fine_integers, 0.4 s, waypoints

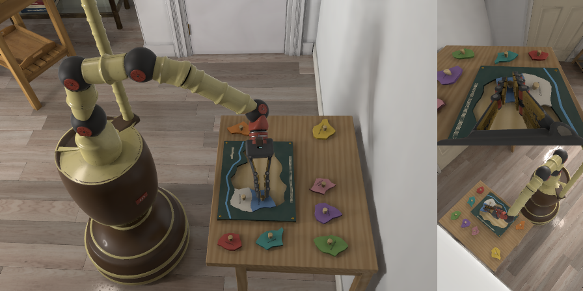R 686 190 49, 55 -62 -56, -75 -66 1, 13. Camera 1145 -433 1239, -46 45 -77, 76 65 -8
68641,19047,4914,22601,-10129,11944,1294

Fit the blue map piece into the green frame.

68595,18999,4815,22602,-10116,11948,2810
